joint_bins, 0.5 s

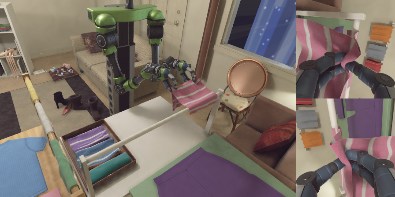R joints -22 15 125 -38 -39 -153, 669 -55 395, 91 0 -41, -41 3 -91, 0, tips 0 -7 143, 12 8 145, -12 10 145. L joints -22 15 126 -34 -39 -160, 669 103 397, 91 0 -41, 41 0 91, 0, tips 0 6 143, 12 -6 145, -12 -6 145. Torso joints 551. Base. Camera 1304 -770 1004, -63 50 -59, 60 80 5

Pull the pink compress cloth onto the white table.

123 122 138 132 106 124 0 128 128 128 128 128 128 128 128 128 125 121 139 134 107 123 0 128 128 128 128 128 128 128 128 128 128 128 128 128
